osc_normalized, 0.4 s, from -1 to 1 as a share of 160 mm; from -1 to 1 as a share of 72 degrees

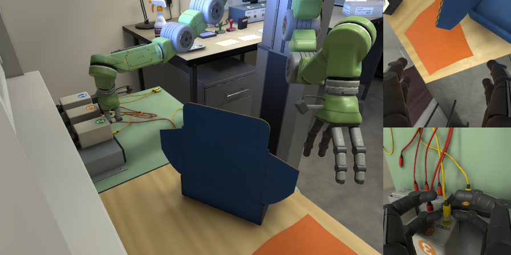R 633 -178 88, -4 -42 -91, 3 91 -42, 25, tips 19 -22 131, 18 19 130, -18 17 131, -18 -17 130. L 350 519 219, 22 26 -94, -48 -81 -34, 126, tips 18 74 147, 18 -74 147, -18 -74 147, -18 74 147. Base. Camera 838 743 619, -44 -71 -55, -84 54 -2

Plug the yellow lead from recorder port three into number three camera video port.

[-0.046, -0.013, -0.018, 0.005, -0.012, 0.033, 0.63, 0.000, 0.019, -0.004, 0.000, -0.013, -0.004, 0.000, -0.017, -0.001, 0.000, 0.000, 0.000, -0.002, 0.000, 0.001, 0.000, 0.000, 0.000, -1.00, 0.000, 0.000, 0.000, 0.000, 0.000, 0.000, 0.000, 0.000, 0.000, 0.000, 0.000, 0.000, 0.000, 0.000, 0.000]
